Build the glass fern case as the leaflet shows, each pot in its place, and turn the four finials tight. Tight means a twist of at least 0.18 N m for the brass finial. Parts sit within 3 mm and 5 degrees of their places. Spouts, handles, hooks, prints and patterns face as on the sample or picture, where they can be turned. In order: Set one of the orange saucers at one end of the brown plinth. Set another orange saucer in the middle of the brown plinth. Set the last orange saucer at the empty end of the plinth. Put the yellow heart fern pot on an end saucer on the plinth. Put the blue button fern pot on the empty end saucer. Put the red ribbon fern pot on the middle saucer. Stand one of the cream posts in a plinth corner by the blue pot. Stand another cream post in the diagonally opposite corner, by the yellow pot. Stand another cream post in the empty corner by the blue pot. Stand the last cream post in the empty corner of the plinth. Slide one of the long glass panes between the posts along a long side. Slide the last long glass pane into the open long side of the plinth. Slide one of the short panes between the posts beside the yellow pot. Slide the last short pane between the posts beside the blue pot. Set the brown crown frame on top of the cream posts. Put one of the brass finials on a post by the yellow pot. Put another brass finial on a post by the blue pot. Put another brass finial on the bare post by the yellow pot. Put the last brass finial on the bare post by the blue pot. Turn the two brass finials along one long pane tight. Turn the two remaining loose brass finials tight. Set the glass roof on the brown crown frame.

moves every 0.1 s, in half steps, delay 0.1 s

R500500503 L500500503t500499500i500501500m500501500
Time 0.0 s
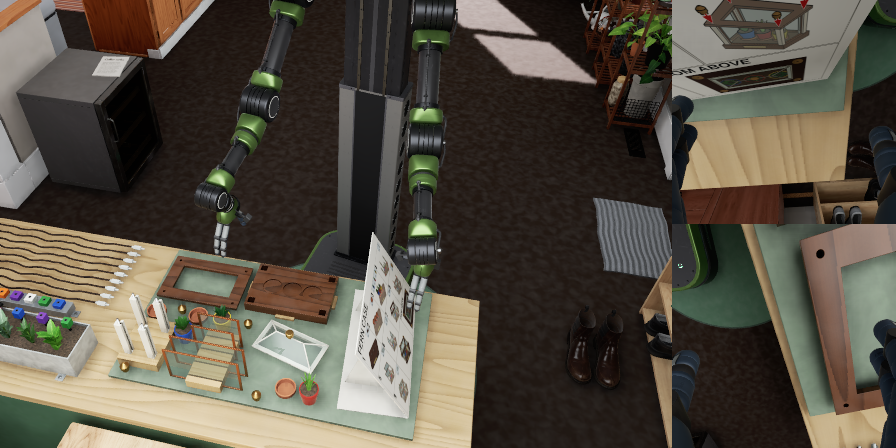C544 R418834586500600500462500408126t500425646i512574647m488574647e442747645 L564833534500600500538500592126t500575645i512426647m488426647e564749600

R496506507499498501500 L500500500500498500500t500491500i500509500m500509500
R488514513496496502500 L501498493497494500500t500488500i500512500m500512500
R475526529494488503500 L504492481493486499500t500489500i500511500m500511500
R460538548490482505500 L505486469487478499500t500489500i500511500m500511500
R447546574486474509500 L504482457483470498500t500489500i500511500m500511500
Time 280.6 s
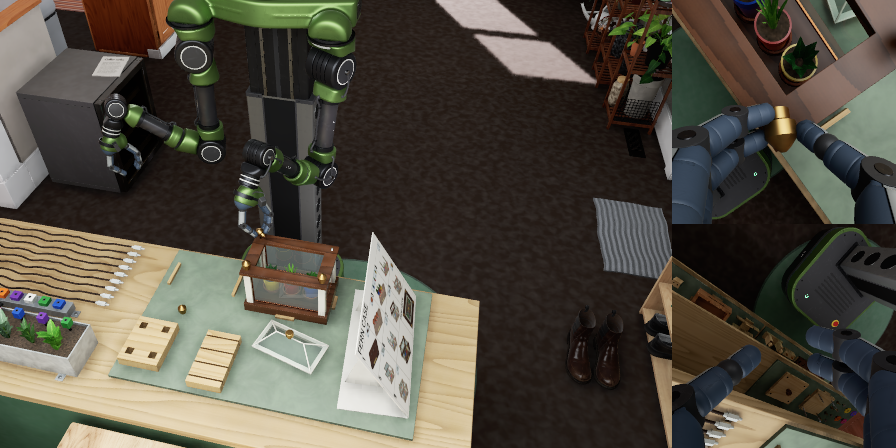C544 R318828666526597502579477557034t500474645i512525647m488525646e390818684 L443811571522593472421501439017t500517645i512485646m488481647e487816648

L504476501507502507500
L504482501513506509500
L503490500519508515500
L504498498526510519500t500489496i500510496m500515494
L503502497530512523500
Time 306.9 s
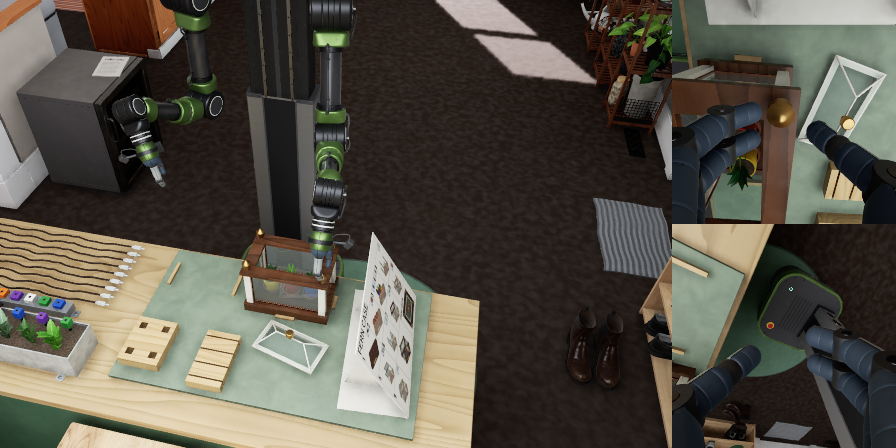C544 R365792608511598516460489591034t500474645i512525647m488525646e389773685 L491804525501600500477501403034t500526645i512475647m488475647e496767627

R576516431491450497500
R576516431490450499500
R576516431490450499500
R577514430491450497500
R577514430493450499500
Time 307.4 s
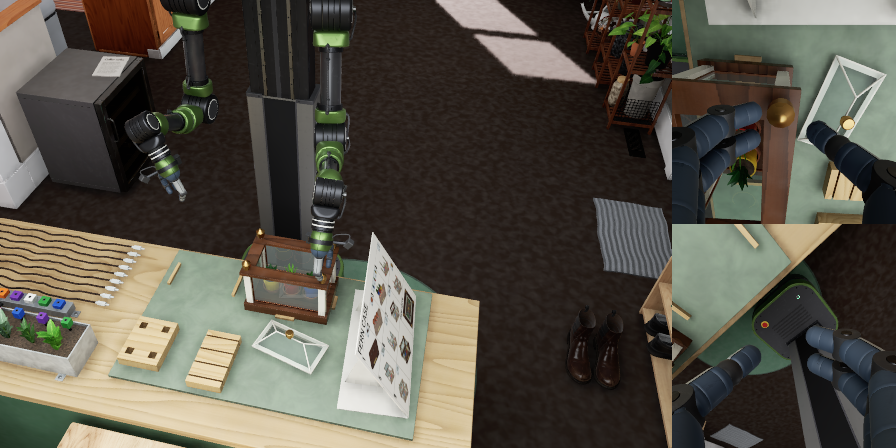C544 R380796593506599514431494572034t500474645i512525647m488525646e387772676 L492804525501600500477501403034t500526645i512475647m488475647e496767627

R577514430493448499500
R576514428493448499500
R577514427491448497500
R578514428493450496500
R578514428493450496500
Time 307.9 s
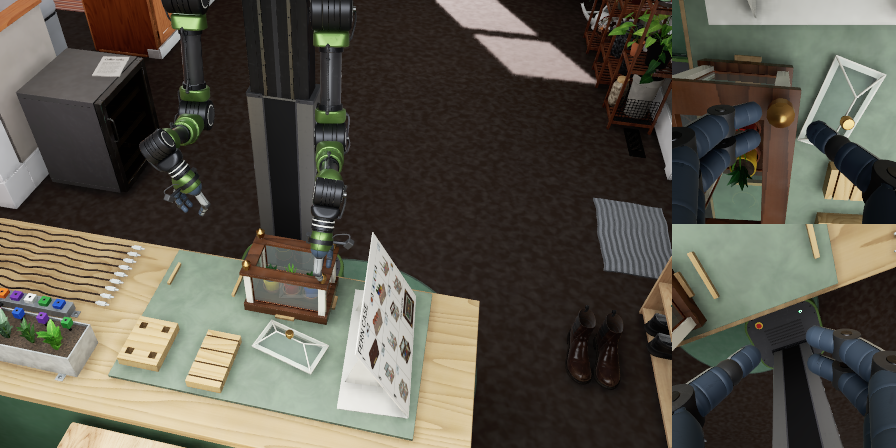C544 R397799577502599510408497539034t500474645i512525647m488525646e387769659 L492804525501600500477501403034t500526645i512475647m488475647e496767627

R578512428494450497500
R578512428493450499500
R578512428493450499500
R577512427493448499500
R577512427494448497500
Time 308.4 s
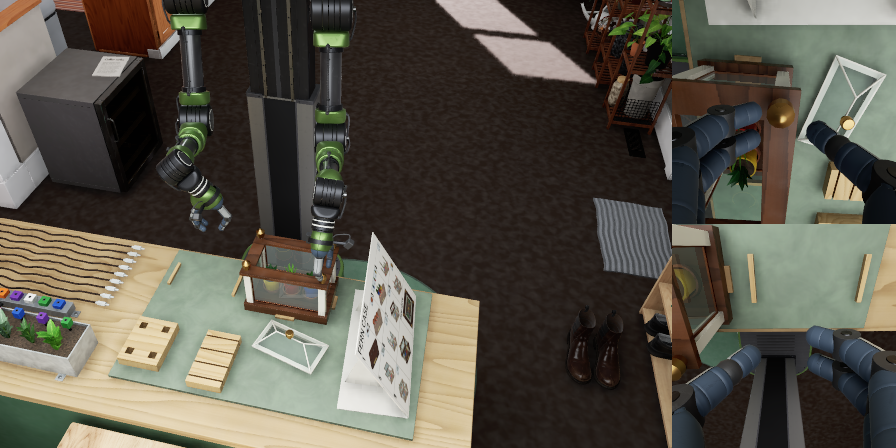C544 R413801562499600507400499505034t500474645i512525647m488525646e392763642 L492804525500600500477501403034t500526645i512475647m488475647e496767627

R577512427493448496500
R578512428493450496500
R577510430493450496500
R572508436494454497500 L500500503
R565508443494458497500
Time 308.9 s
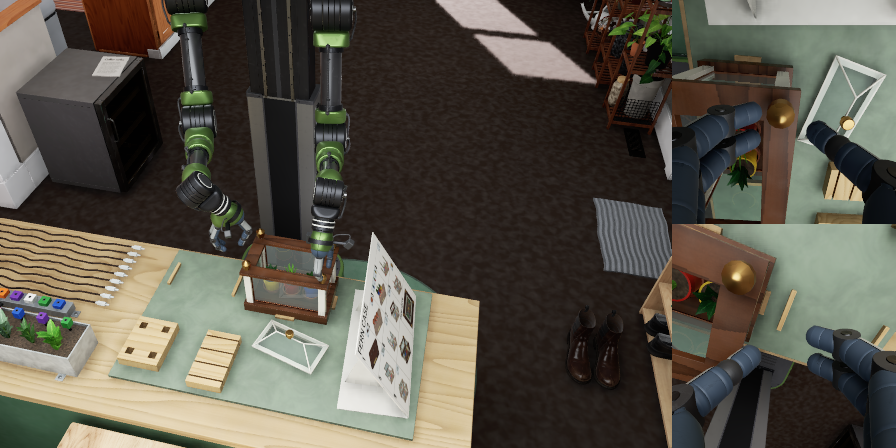C544 R427803548499600503404500473034t500474645i512525647m488525646e398753627 L492805525500600500477501403034t500526645i512475647m488475647e496767628

R548506457496468499500
R533504471496478499500
R517502485
R507502496499494499500
hold
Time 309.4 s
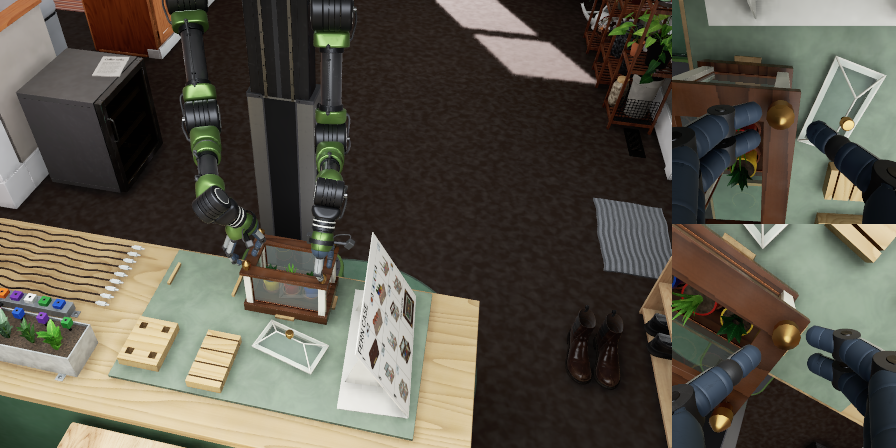C544 R437805538500600500412500452034t500474645i512525647m488525646e404740614 L492805525500600501477501403034t500526645i512475647m488475647e496767628

hold
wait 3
R497500503
R494500503 L497500503
hold
L496500502
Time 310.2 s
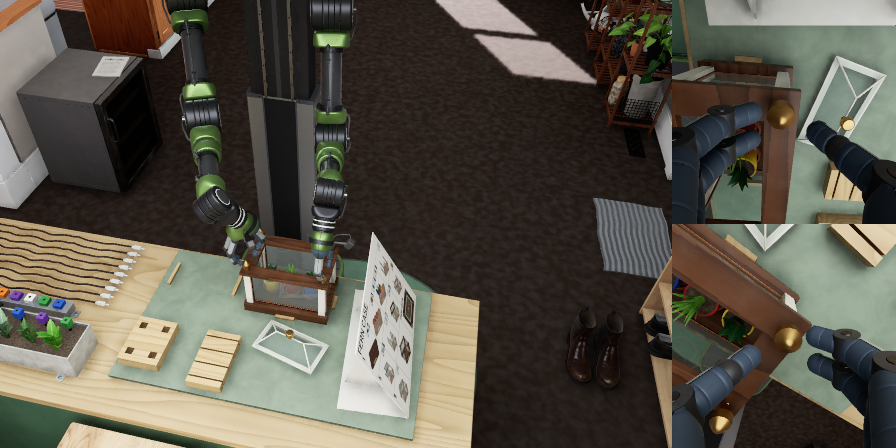C544 R438805538500600500412500452034t500474645i512525647m488525646e404740614 L492804525500600501477501403034t500526645i512475647m488475647e496767628

R497500503
hold
hold
R497504503t500503500i500497500m500497500 L499504504t500497500i500503500m500503500
R497510503t500505499i500496499m500496499 L499510504t500495499i500504499m500504499
R497520503t500502500i500498500m500498500 L499518504t500498500i500502500m500503500
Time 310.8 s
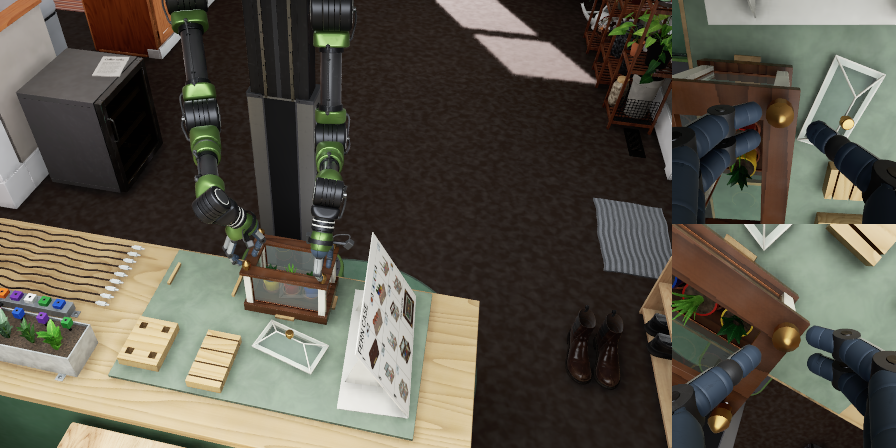C544 R437805538500600500412500452033t500474645i512524647m488524646e404740614 L492805525500600500477501403033t500525645i512476647m488475647e496767627

R499528504t500505499i500495499m500496499 L497526503t500495499i500504499m500505499
R499532504t500511496i500490497m500491497 L497532503499500501500t500501500i500500501m500500501
R500534503499500501500t500502500i500498500m500499500 L497536503m500499500
R499528501t500496502i500504501m500503501 L499530501t500502501
R499520501t500498503i500500502m500501502 L499522501t500497501i500504500m500505500
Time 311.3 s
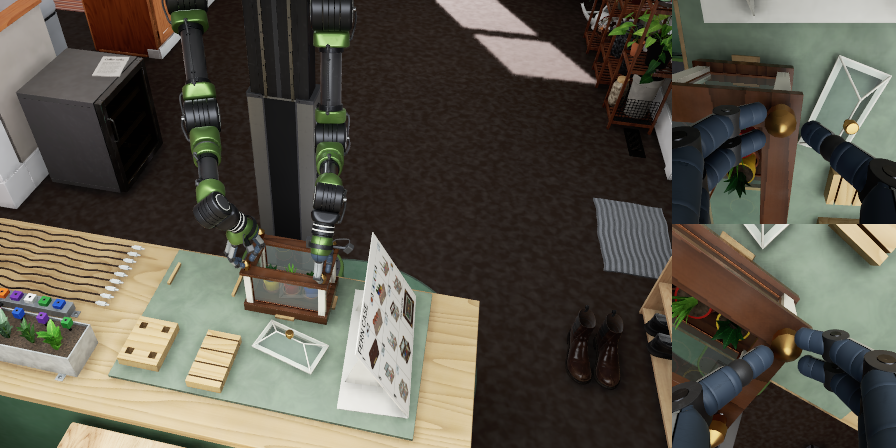C544 R437810538500600500412500452018t500483643i512517645m488518645e404739613 L491810525500600500477500403027t500523645i512478647m488479647e496767629

R497514503t500502500i500498500m500499500 Li500506499m500505500
R499506501499502499500t500506498i500495499m500496499 L497506503t500495500m500505500
Rt500507498i500494499m500495499 Lt500498499i500502499m500502499
R499502504500508500500i500494498m500494499 L497502503499508499500t500494497i500505498m500505498
R499502501500542500500t500507498i500494498m500494499 L497502503500542500500t500492497i500506498m500506498
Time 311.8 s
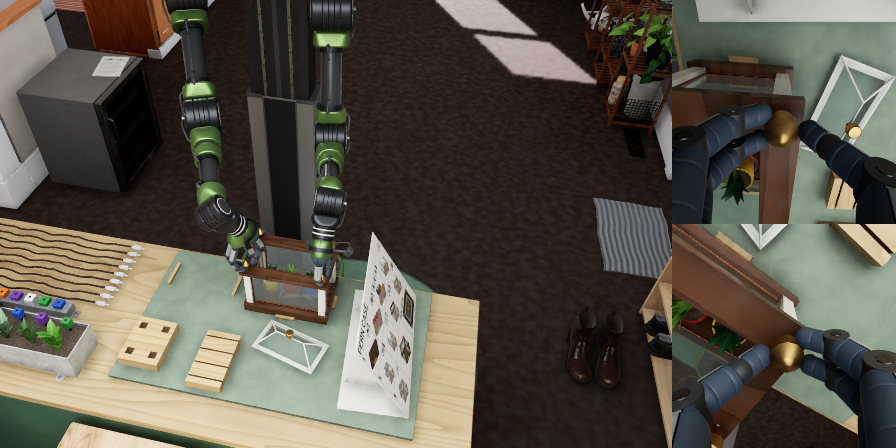C544 R437812538500600500412500452019t500482644i512517646m488519646e404739613 L491812525500600500477500403020t500519646i512482646m488482647e496768629

R499502501500582500500t500508497i500493498m500493498 L497502503500580500500t500492497i500506498m500506498
R499502501500612500500t500509497i500493498m500492498 L497500503500612500500t500491496i500507497m500508497
R499502501500628500500t500510497i500492498 L497500503499628501500t500490496i500508497
R499502501499634499500t500510496i500492497m500491497 L499500501499634501500t500488495i500510496m500510496
R499502501499636499500t500511496i500491497m500490497 L499498501499636501500t500486494i500511496m500512496
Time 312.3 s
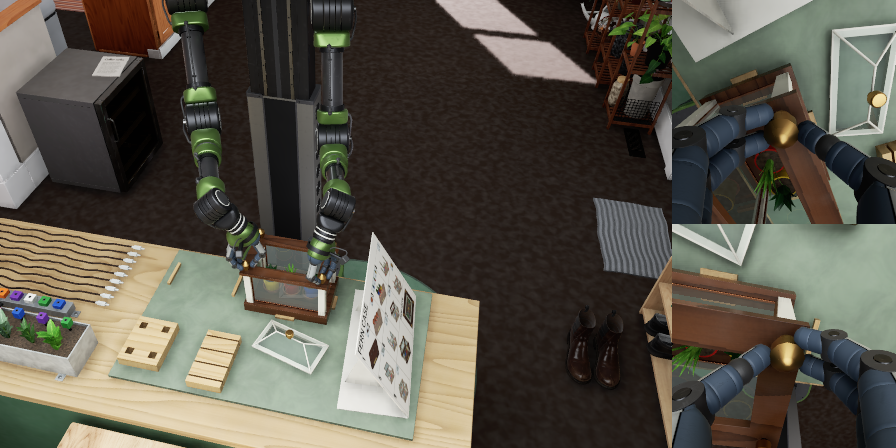C544 R437812538498600501401498512017t500483645i512516646m488518646e402751626 L491813526501600501425501434017t500517644i512484645m488483646e499765622

R499502501499636499500t500512496i500490497 L499498501499636501500t500483493i500513495m500514495
R500502500497628497500t500509497i500492498m500492498 L499498501499628501500t500487495i500510497m500511497
R500500500496594499500t500503499i500498499m500497499 L499498501500592503500t500496499i500503499m500504499
R501502501496546499500t500499500i500501500m500501500 L497498500500546503500t500501500i500499500m500499500
R500502503497480500500t500498500i500502500m500502500 L497498500500480500500t500502500i500498500m500498500
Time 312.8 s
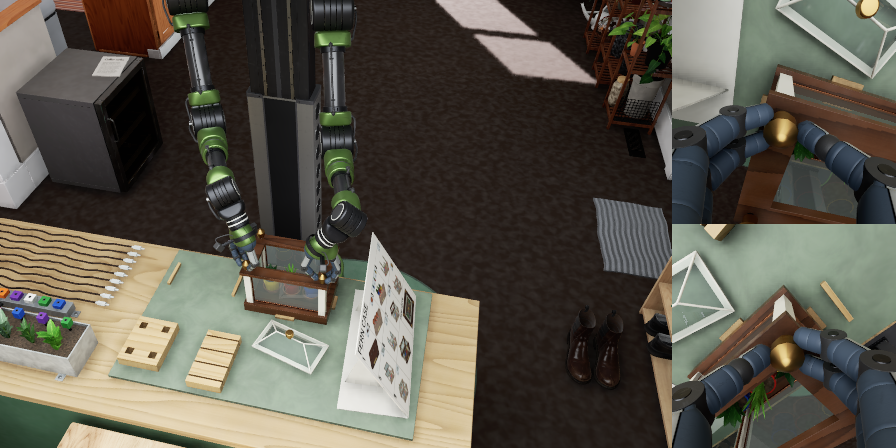C544 R437812538500600501442499581018t500482645i512516646m488518646e403758635 L491813526500600500401500511018t500518644i512483646m488483646e501759610

R499502504500426500500t500497500i500503500m500503500 L499500501500426500500
R499502504500390500500 L499500501500388500500
R500500503499372499500m500501500 L499500501500372500500
R501498501498366496500 L499500501499366501500
R501498501498364496500i500502500 L499500501499366501500
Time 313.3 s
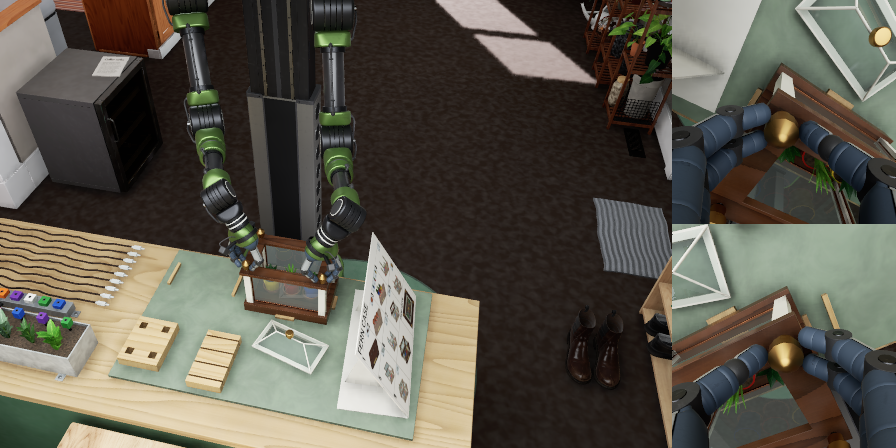C544 R437813538498600501407498538024t500479645i512519646m488521646e402753628 L491812526501600501410501456021t500520644i512482646m488481646e499764621

R499498501500364497500t500499500 L499500501497366500500
R500498503500372497500t500502501i500496500m500497500 L497498500497372500500t500503501i500502501m500503500
R500496503500408497500t500503501i500496500m500496500 L497498500497408500500t500497500i500502500m500503499
Ri500496500m500496500 Lt500486495i500510496m500511496
R499498504501480499500t500503499m500498500 Lt500477490i500517493m500518493
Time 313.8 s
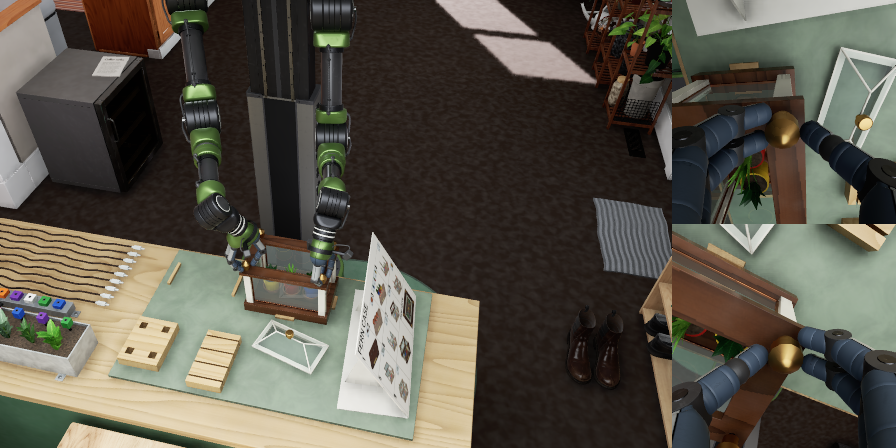C544 R437813538499600499408499460022t500480645i512518646m488519646e403741615 L492812526500600501468501405021t500521645i512483646m488482646e497767628

R499500504500502500500t500509496i500494498m500494498 L497500503497502500500t500484493i500512495m500514495
R499500501500540500500t500514494i500490496m500490496 L497498503500540500500t500486494i500511496m500515495
R499500501500580500500t500512495 L497498503500580500500t500487495
R499500501500612500500i500490497m500489497 L497498503500612500500i500510497m500514496
R499500501500628500500t500510497i500492498m500491498 L497498503499628501500
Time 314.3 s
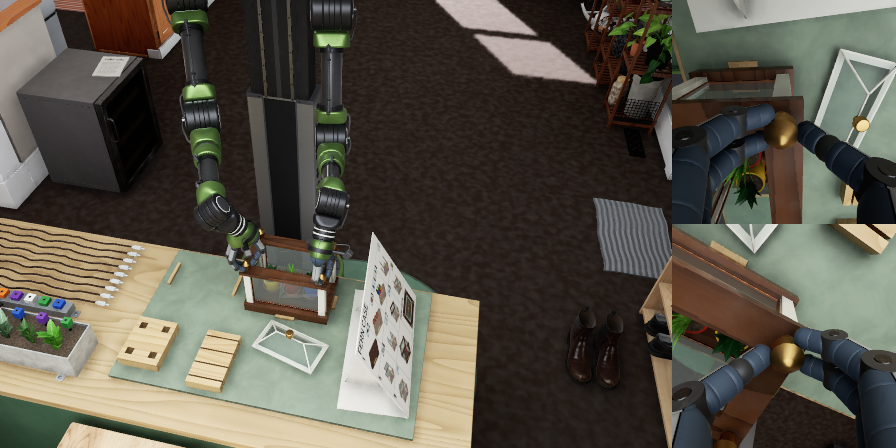C544 R437813538499600500405499469017t500483644i512516646m488518646e403743617 L491813526500600501460501409016t500517644i512485645m488483646e497767628

R500500503499632499500 L497500503499634501500t500485494i500511496m500515495
R500500503499634499500m500491497 L497500503499636501500t500484493i500513495m500516494
R500500503499634499500t500509497i500493497m500492497 L497500503499636501500t500483493
R500500500499628499500t500507498i500494498m500494498 L497498503500628503500t500487495i500510496m500513495
R500500500497592497500t500502499i500498499m500498499 L499498501500592503500t500496499i500503499m500504499
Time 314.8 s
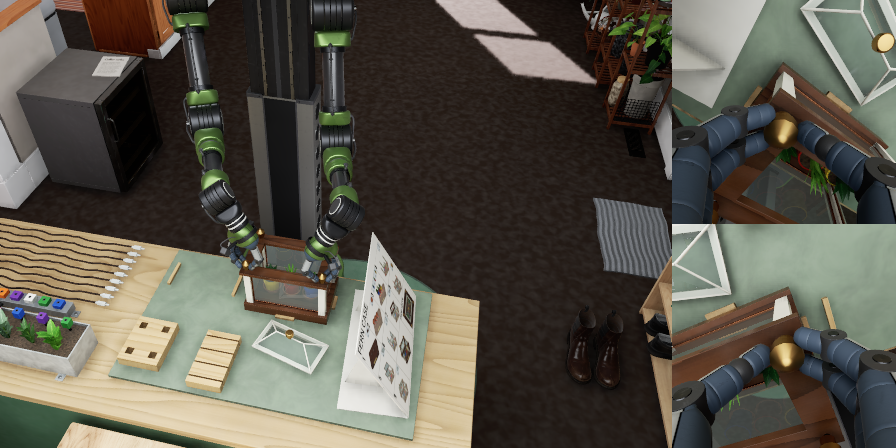C544 R437813538499600501417498556017t500483645i512516646m488517646e402756631 L491813526501600500403501476016t500517644i512485645m488483646e500762617

R500500500497546497500t500499500i500501500m500501500 L497498500500544503500t500501500i500499500m500499500
R500500503499480499500t500498500i500502500m500502500 L497500500499480501500t500502500i500498500m500498500
R500500506500426500500t500497500i500503500m500503500 L499500501500426500500i500498500m500498500
R500500506500388500500i500503500 L499500501500388500500
R500500503499372499500 L499500501500372500500i500499500
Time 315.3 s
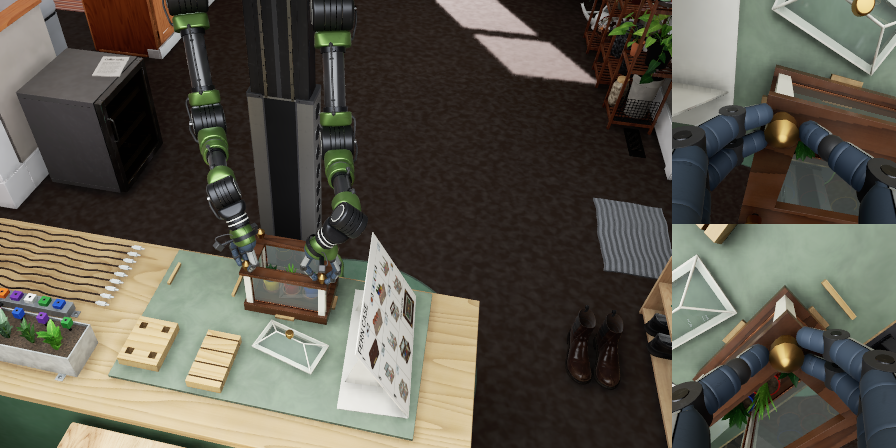C544 R437812538500600501432499573022t500480645i512518646m488520647e402757634 L491812526500600500400500498021t500520644i512483646m488481646e501760613

R501498501499366499500i500502500m500501500 L499500501499366501500
R501498501500366497500t500499500i500502500m500501500 L499500501497366500500
R500498503500364497500 L499500501497366500500
R500498503501372496500t500503500i500496500m500496500 L497498500497374500500t500503501i500502501m500504500
R499498504501408496500m500495500 L497498500496408502500t500493498i500505499m500507498
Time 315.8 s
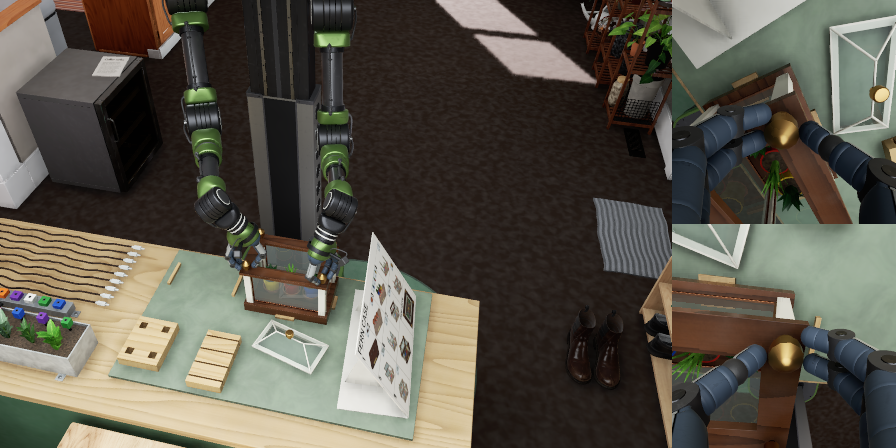C544 R437813538498600500402498482027t500478645i512521646m488522647e403744617 L492813526500600501448501415022t500520644i512482646m488480646e497767627

R500498503500448497500t500504500m500495500 Lt500482493i500513495m500515494
R499500504t500504499i500497499m500496499 Lt500478491i500516494m500517493
R499500504500502500500t500511496i500492497m500491497 L497498503499502499500t500482492i500514494
R499500501500540500500t500515494i500489496m500488495 L497498503500540500500i500514495m500517494
R499500501500582500500t500513495i500491497 L497498503500580500500t500487495i500510496m500514495
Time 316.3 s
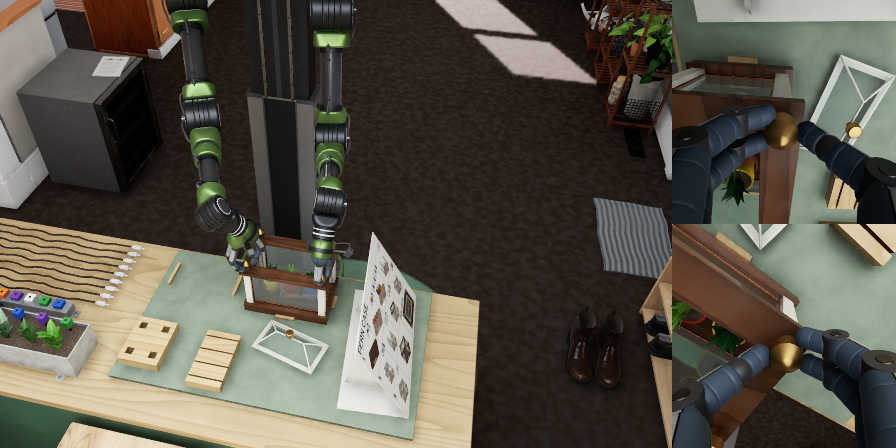C544 R437813538500600500412500453018t500482645i512517646m488518647e404739613 L491813525500600500476500403016t500517644i512486645m488483646e496768629

R499500501500612500500t500511496m500489496 L497498503500612500500i500509497m500513496
R499500501500628500500m500490497 L497498503500628500500t500488496
R500500503499632499500t500510497i500493498 L497498503499634501500
R499500501499634499500t500511496 L497498503499634501500t500489496i500509497
R500500503499636499500t500509497 L496500502499636501500i500508497m500512496
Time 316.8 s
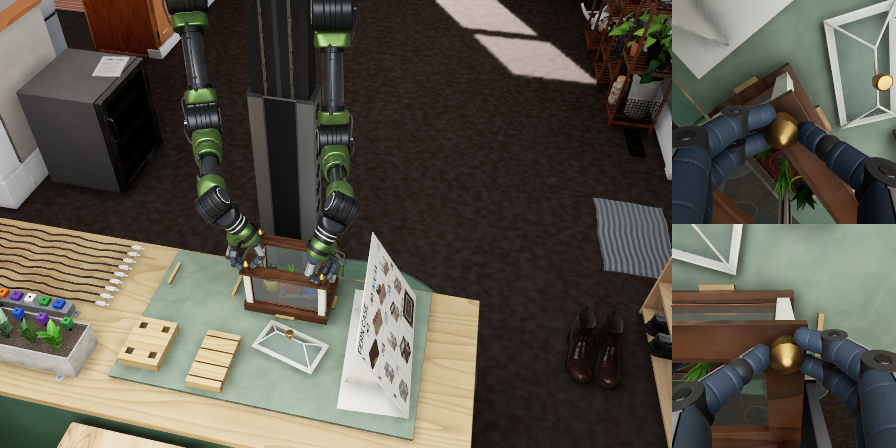C544 R437813538499600501405498531017t500483644i512516646m488518647e402754629 L491813526501600501414501450016t500518644i512485645m488483646e500764620

R499500501499628499500t500511496i500492497m500489496 L497498503499628501500t500489496m500511496
R501498501497594497500t500512496i500491497m500488496 L497498503500594503500m500512496
Rt500513495i500490497 Lt500488496i500509497
Rt500510496i500492497m500489496 Lt500487495m500513495
Rt500508497i500494498m500491497
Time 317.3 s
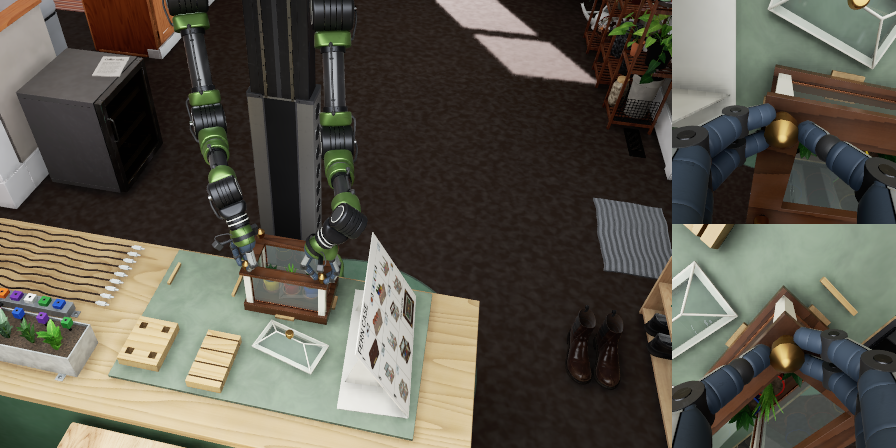C544 R437813538500600501444500583017t500483644i512516646m488518647e403758635 L491813526500600500401500514016t500518644i512485645m488483646e501759610

Rm500492497 L499498501500502500500t500490497i500507498m500511496
Ri500495498 Lt500491497m500510496
hold
Li500506498
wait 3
Rt500504499i500497499m500495499 Lt500495499i500503499m500505499
R499498501500494500500t500501500i500499500m500499500 L497500503500492500500t500499500i500501500m500501500
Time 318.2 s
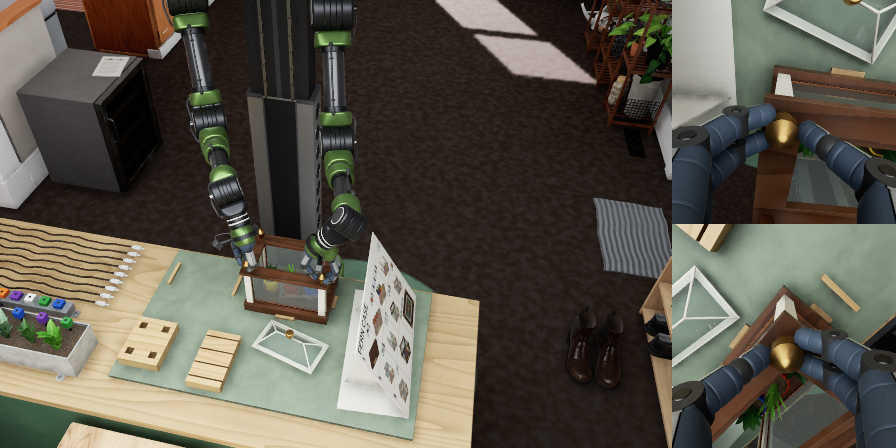C544 R437813538500600500446500584017t500483644i512516646m488518647e403758636 L491812526500600500401500517017t500518644i512485646m488483646e501758610

R497498503500458500500t500499500i500502500m500502500 L499500501499458499500t500501500i500498500m500499500
R499500504500418500500t500497500i500503500m500503500 L499502501499418499500t500503500i500497500m500497500
R499500504500386500500 L499502501500388500500
R502502504499372499500 L497500503500372500500
R500500503499368499500 L499500501499368501500i500498500
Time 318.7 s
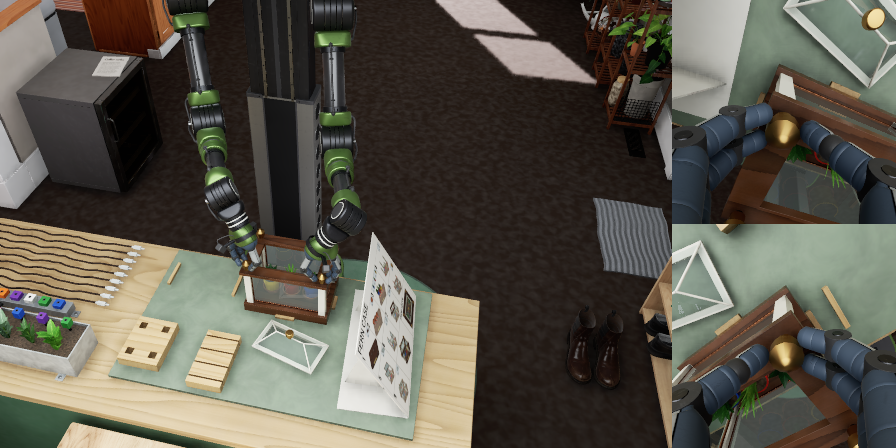C544 R437812538499600501416498554024t500479645i512519646m488521647e402755630 L491813526501600501404501473023t500521645i512482646m488480647e500763618

R500500503500366497500i500501500 L499500501499366501500i500497500m500499500
R499498501500364497500t500499500i500502500m500501500 L499500501497366500500i500497501
R500498503500372497500t500503501i500497501m500495500 L497498500497372500500t500498501i500503501m500505500
R500498503501406496500 L497498500496408502500t500497501
Rt500504500i500496500 Lt500496501i500504500
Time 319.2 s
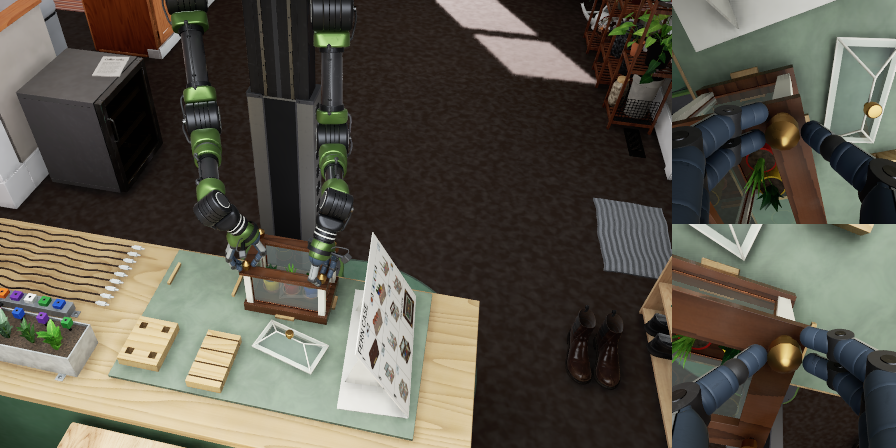C544 R437813538499600499404498473024t500479645i512520646m488521647e403744618 L492813526500600501456501410024t500521645i512480647m488480647e497767627

R499498504501480499500t500504498i500498498m500497498 L497500503497480500500t500498499i500502499m500503499
R499500504500502500500t500508496i500495497m500493497 L497500503499502499500t500494497i500505498m500506497
R499500501499540501500 L497500503501540499500t500495497i500504498
R500500500499580501500t500508497i500494498m500492497 L497500503501580499500t500495498
R499498501500612500500t500510497i500493498m500490497 L497500503500612500500t500493497i500505498m500507497
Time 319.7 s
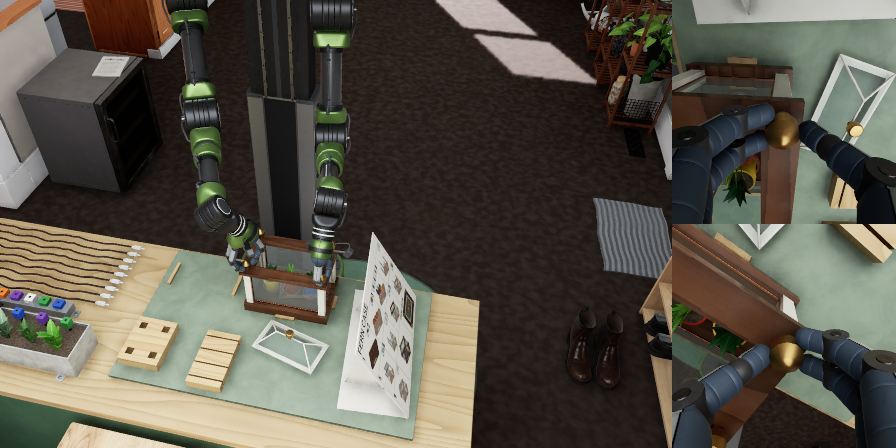C544 R437813538499600500407499462018t500482644i512517645m488518646e403743616 L491813526500600500466500406018t500519645i512485646m488482646e497767628

R499498501499628499500t500511496i500492498m500489497 L497498503499628501500t500491497i500506498m500509497
R499498501499632499500 L497498503499634501500t500490496i500507497m500510497
R499498501499634499500 L496498502499636501500
R499498501499634499500t500510497i500493498m500491497 L496498502499636501500
R500498500497628497500t500508497i500495498m500493497 L497498503500628503500t500492498i500505499m500508498
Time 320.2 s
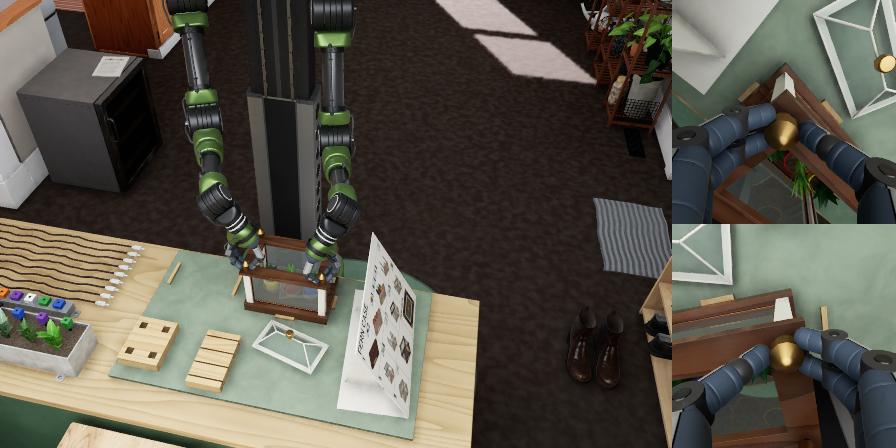C544 R437813538498600501408498539017t500483645i512516646m488517647e402754629 L491813526501600501409501458017t500518644i512485645m488483646e500764620

R501498501497592497500t500503499i500498499m500497499 L497498503500592503500t500497499i500502499m500503499
R501498501497546497500t500499500i500501500m500501500 L497498503500546503500t500501500i500499500m500499500
R502500504499480499500t500498500i500502500m500502500 L499498501500480500500t500502500i500498500m500498500
R500500506500426500500t500497500i500503500m500503500 L499498501500426500500t500502500i500498500m500498500
R500500506500390500500 L499500501500388500500
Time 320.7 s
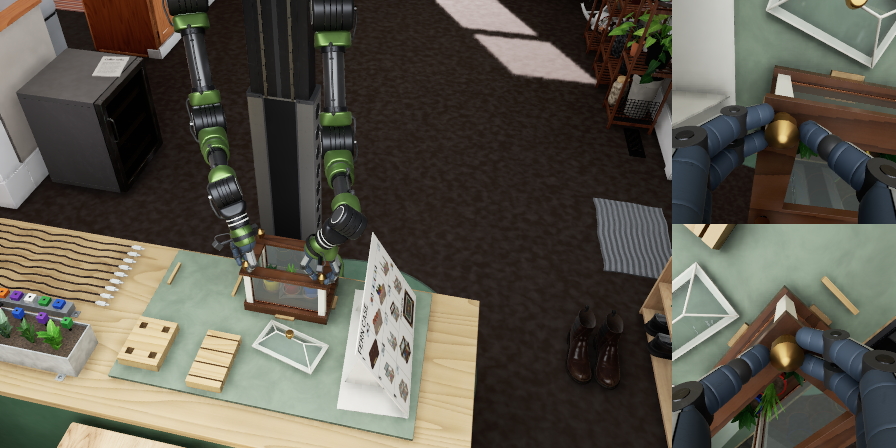C544 R437812537500600501441500580021t500481645i512518646m488519647e403758635 L491813526500600500401500510020t500520644i512484646m488481647e501759611

R499500504499372499500 L499500501499372501500
R500498503500366497500i500501500m500502500 L499500501499366501500
R501500501500364497500t500499500i500501500 L499500501499366501500i500497500m500499500
R501498501500366497500i500502501 L499500499497366500500m500498500
R500498503500372497500t500503501i500497501m500495500 L497500500497372500500t500498501i500502501m500504500
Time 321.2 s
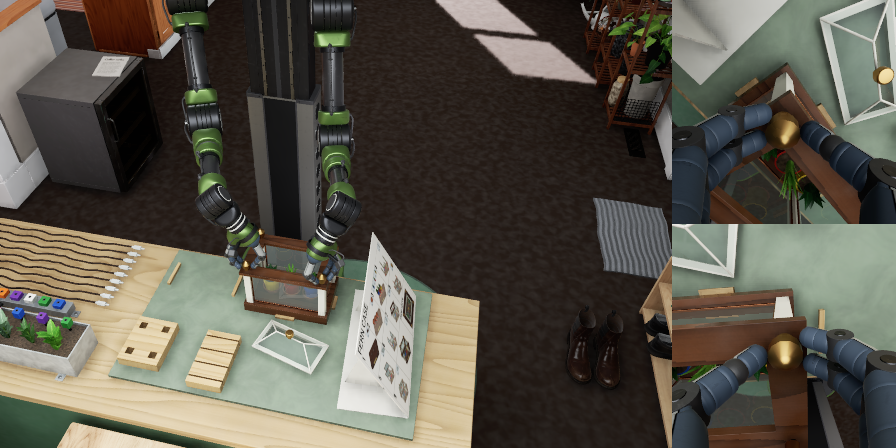C544 R437813538498600500400498500026t500478645i512520646m488522647e402747621 L491813526500600501433501426023t500521644i512481646m488480647e498766626

R499498504500408497500m500494500 L497498500496408502500t500497501
Rt500504501i500495500 L496498502496448502500
R499500504501480499500t500504499i500496499m500496499 L497498500497480500500t500498499i500501499m500502499
R500500503501502499500t500509496i500493497m500493497 L497500503500502500500t500493497i500505498m500507497
R500500500500540500500 L497500503501540499500t500490496i500507497m500509497
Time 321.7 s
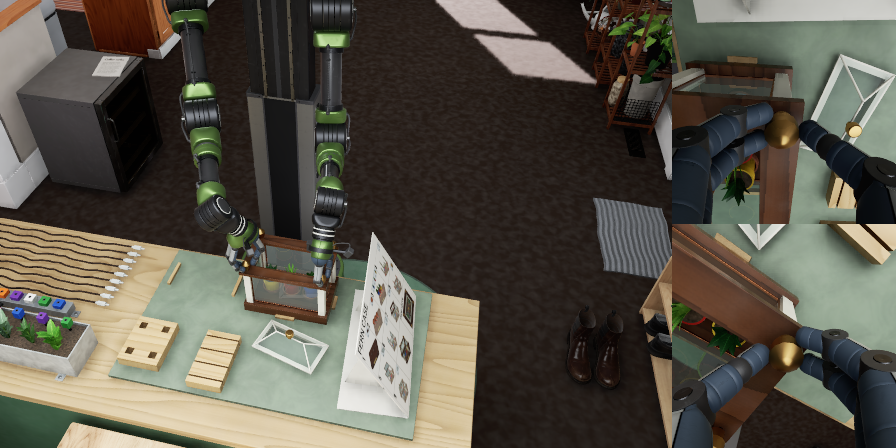C544 R437812538500600500412500453020t500481646i512517647m488518647e404739613 L491812525499600500476499403020t500519646i512483647m488481647e496768629

R500500500500580500500t500508497i500494498m500493497 L499500504501580499500
R499500501500612500500t500507498m500493498 L497500503500612500500t500490497i500508498m500510497
R499498501499626499500t500508498m500492498 L497498503499628501500t500491497i500507498
R500498503499632499500 L497498503499634501500
R499498501499634499500 L497498503499636501500i500506498m500509497
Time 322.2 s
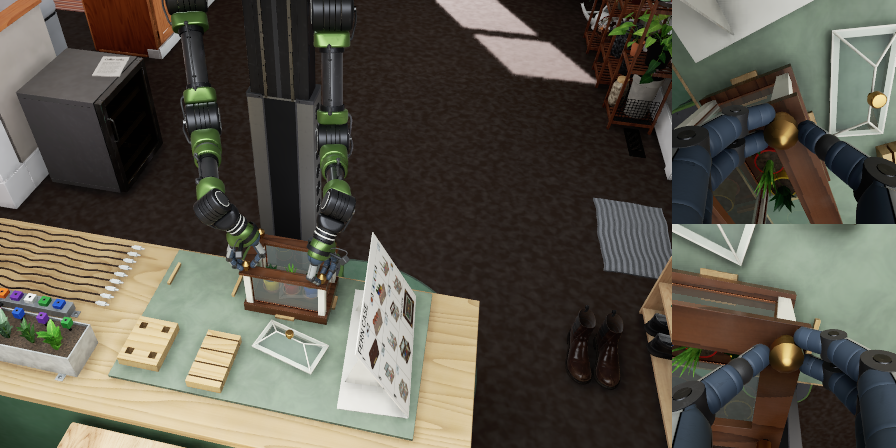C544 R437813538499600501400499503018t500482645i512516646m488518647e402749623 L491813526501600501431501427017t500518644i512485646m488482646e498766625

R499500501499636499500 L496498502499636501500t500492497
R499500501499628499500t500506498i500496499m500494498 L497498503500628503500t500494498i500504499m500507498
R501498501496592499500t500502500i500499500m500498500 L497498503500594503500t500498499i500501499m500502499
R501498501497544500500t500499500i500501500m500501500 L499498501500546503500t500501500i500499500m500499500
R500500503499480499500t500498500i500502500m500502500 L499498501499480501500t500502500i500498500m500498500
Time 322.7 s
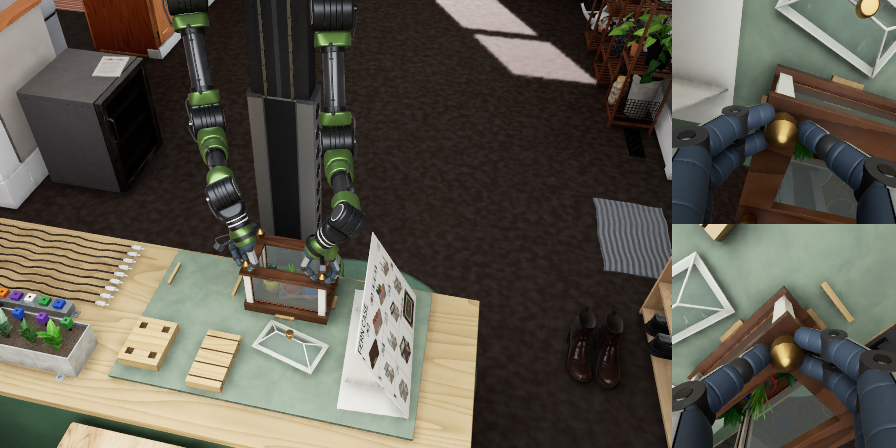C544 R437812537500600501441499581019t500482646i512517647m488518647e403758635 L491813526500600500401500511018t500519645i512484646m488482647e501759610

R500500506500426500500t500497500i500503500m500503500 L499500501500424500500t500503500i500497500m500497500
R499500504500390500500t500497500i500503500m500503500 L499500501500388500500t500502500
R502500504499372499500 L499500501500372500500
R501498501500366497500i500502500 L497500500499368501500
R501500501500364497500t500499500 L497500500499366501500i500497500
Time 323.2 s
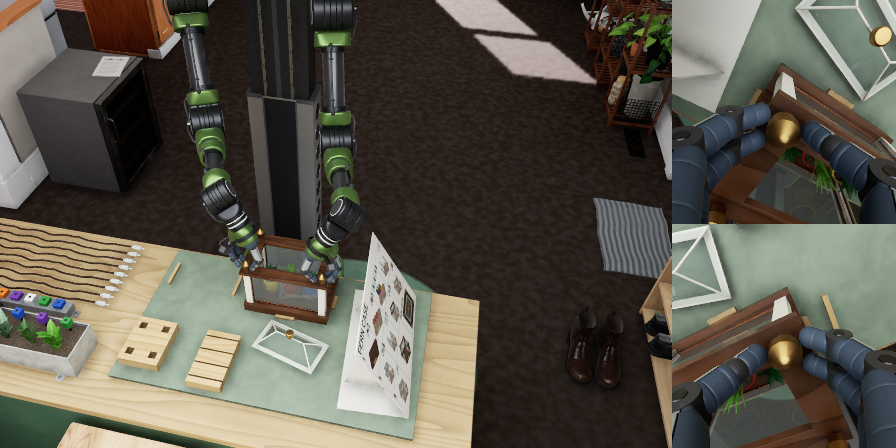C544 R437812538498600500407498537026t500478646i512520647m488522647e402753628 L491813526501600501410501456024t500522645i512481646m488479647e499764621

R499498501500366497500i500501500 L497500500497364500500t500501500
R500498503501372496500t500505500i500495500m500494500 L497498500497372500500t500498501i500503501m500504500
R500498506501408496500t500505499i500497499m500495499 L497498500496408502500t500497501m500505500
Rt500513495i500490497m500489496 Lt500496500m500505500
R499500504t500502499i500498499m500497499 L499500501497480500500t500499499i500501499m500502499
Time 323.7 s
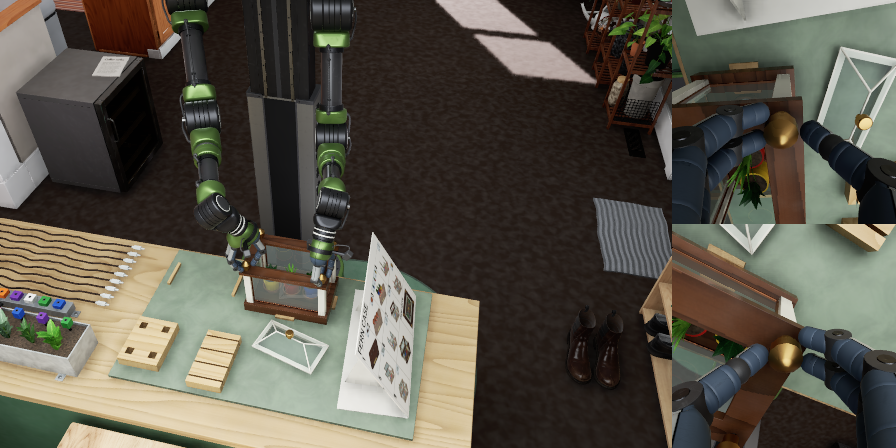C544 R437812538500600500410500457020t500481645i512518646m488519647e404740614 L491812525500600500472500404021t500520646i512482647m488481647e496768629

R499500501500502500500t500506498i500496499m500493498 L499500504499502499500t500495498i500504498m500505498
R499498501499540501500t500512496i500492498m500489497 L499500504501540499500t500494497m500506497
R499500501499580501500t500517493i500488496m500485495 L497500503501580499500t500492497i500505498m500507498
R499500501500612500500t500514495i500491497m500487496 L497500503500612500500t500490496i500507497m500508497
R499500501500626500500t500509497i500494498m500490497 L497498503499628501500t500490496i500508497m500509497
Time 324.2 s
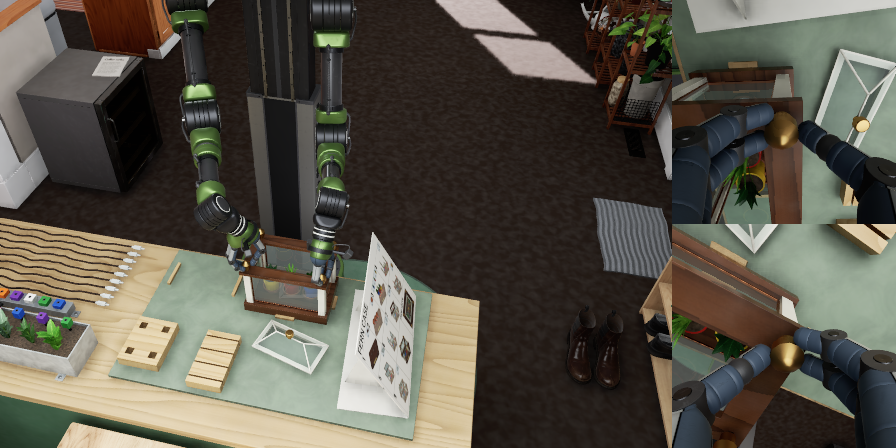C544 R437812538499600500405499469017t500483645i512515646m488518647e403743617 L491813526500600501460501409018t500518644i512484646m488482646e497767628

R499500501499632499500 L497498503499634501500t500489496i500509497m500511496
R499500501499634499500i500495498m500491497 L496498502499636501500i500508497
R500500503499634499500t500508498i500496499m500492497 L496498502499636501500
R499498501497628497500t500508497i500495498m500491497 L497498503500628503500t500487495i500510496m500512496
R501498501497594497500t500510497i500494498m500490497 L499498501500594503500t500485494i500511496m500513495
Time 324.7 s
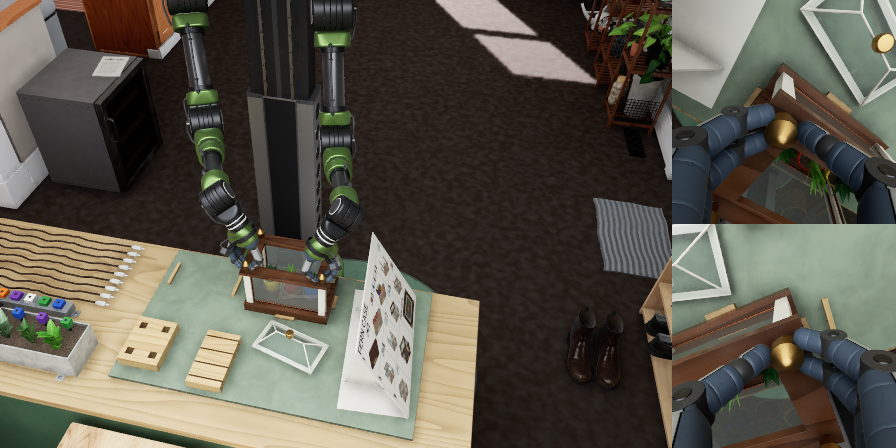C544 R437812538499600501417498556017t500483645i512516646m488518647e402756631 L491813526501600500403501476017t500517644i512485645m488482646e500762617

Rt500508497i500495498m500491497 Lt500483493i500513495m500515494
Rt500506498i500496499m500492497 Lt500486494i500511496m500513495
L497498503t500490496i500507497m500510496
L497498503500502500500m500510497
Rm500493498
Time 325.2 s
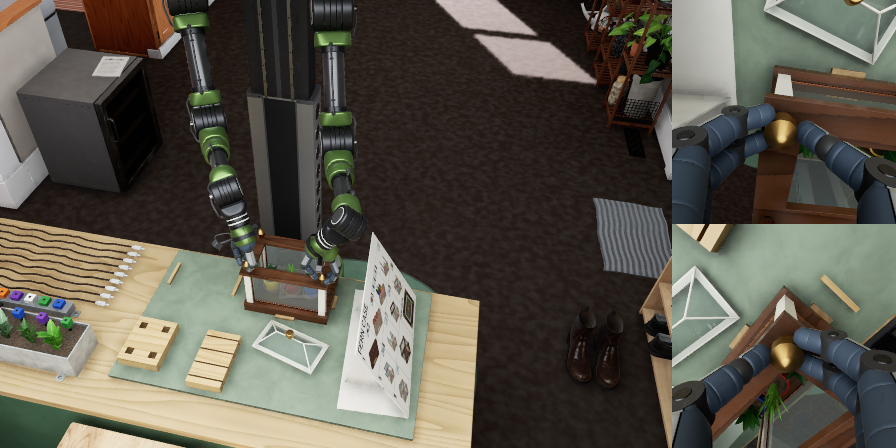C544 R437812538500600500446500584017t500482645i512516646m488518647e403758636 L491813526500600500401500517017t500517644i512485645m488482646e501758610

Li500508497
R499500501t500503499i500498499m500496499 Lt500495498i500504498m500505498
Rt500499500i500499500m500499500 Lt500501500i500501500m500501500
R497500503500478500500t500498500i500502500m500501500 L499498501500476500500t500501500i500499500m500499500
R499502504500438500500t500497500i500503500m500503500 L499500501500438500500t500502500i500498500m500498500
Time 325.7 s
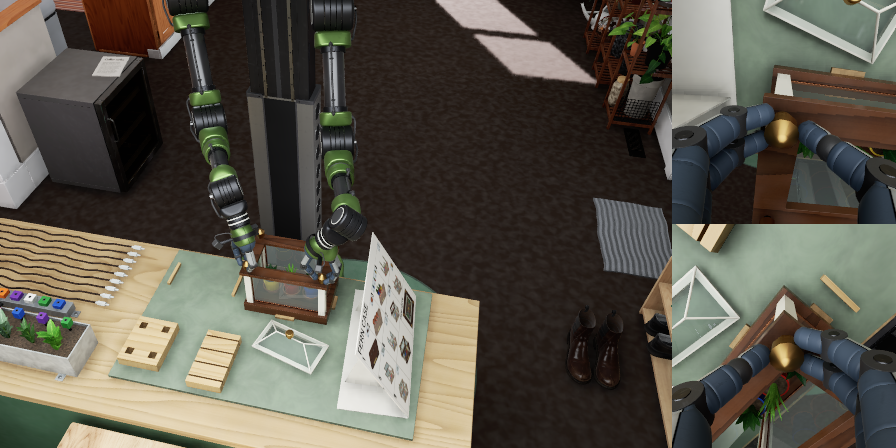C544 R437812537500600500446500584019t500481645i512516646m488519647e403758636 L491813526500600500401500517019t500519644i512484646m488482646e501758610

R499502504500400500500i500504500m500503500 L499500501500400500500i500498500
R499502504500378500500t500498500 L499502501500378500500
R500500503500370497500 L499500501497368500500
R500498503500366497500t500499500i500502500m500501499 L499500501497366500500i500499500m500499500
R500498503500364497500t500499500 L499500501497366500500
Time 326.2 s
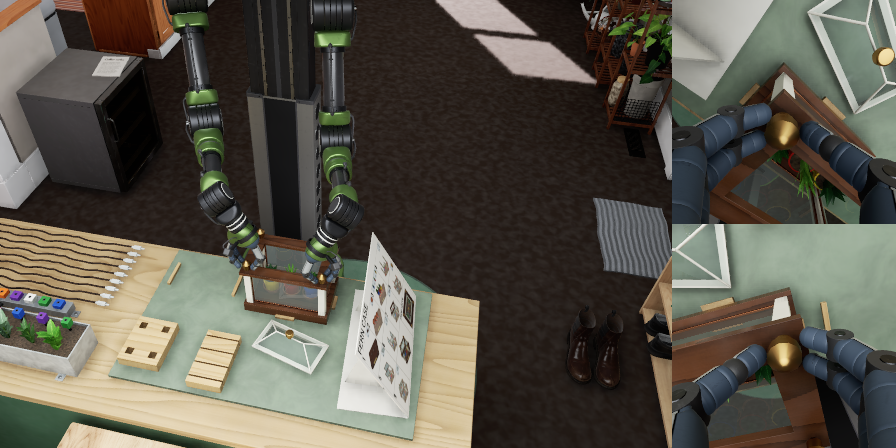C544 R437813538498600501404498529026t500478645i512520646m488521647e402754629 L491813526500600501415501447022t500520644i512482646m488480646e500764619

R500498503500364497500 L499500501499366501500i500498500
R502498504501388496500t500504500i500496500m500495500 L497498500497388500500t500498501i500502501m500504500
R500498503501428496500m500496500 L497498500496428502500
Rt500504500m500496500 L497498500497466500500t500498501m500504500
R499500504500490500500t500504499i500497499m500497499 Lt500498499i500502499m500503499
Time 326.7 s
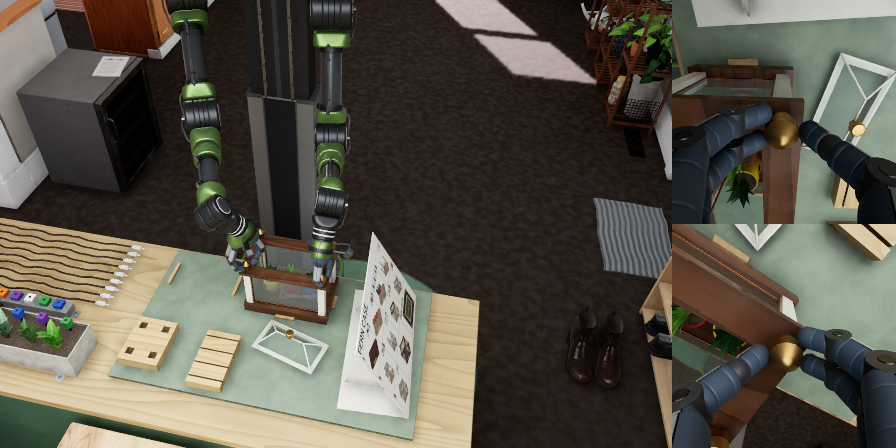C544 R437813538500600500412500453021t500481645i512518646m488519647e404739613 L491813525500600500476500403020t500519645i512483647m488481647e496768629

R499500501500520500500t500511496i500492497m500491497 L497500503500520500500t500492496i500506497m500508497
R499500501500562500500t500512495i500492497m500490497 L496502504500562500500t500489496i500508497m500510497
R499500501500600500500t500512495i500492497m500490496 L497500503500600500500t500488495i500508497m500510496
R499500501500622500500 L497498503500622500500m500511496
R500500503499632499500i500491498m500489497 L497498503499632501500t500488496i500508498m500512496
